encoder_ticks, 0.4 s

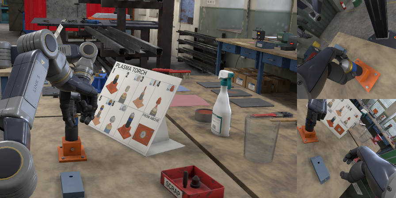R joints 59 66 -56 120 60 -96 28, 454 -221 218, 5 1 -100, 97 23 5, 31, tips 15 24 124, 23 69 125, 6 70 126, -10 40 66, -21 39 60. L joints 2 86 -77 21 111 -106 -113, 571 55 130, 0 -2 -100, 72 70 -1, 34, tips 26 -22 124, 23 -73 125, 3 -67 125, -11 -43 56, -22 -42 51. Torso joints 617. Base. Camera 26 -1096 527, 58 78 -25, 81 -59 4
2725,2799,1413,3415,2729,956,2362,31,15,24,124,23,69,125,6,70,126,-10,40,66,-21,39,60,2072,3024,1177,2283,3306,838,767,34,26,-22,124,23,-73,125,3,-67,125,-11,-43,56,-22,-42,51,617,0,0,2048

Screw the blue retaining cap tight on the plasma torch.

2724,2798,1412,3412,2728,957,2360,31,15,23,124,23,70,125,6,70,125,-10,40,66,-22,39,59,2065,3026,1171,2274,3300,829,755,50,23,-12,124,22,-83,125,4,-79,125,-11,-42,58,-22,-41,52,617,0,0,2048
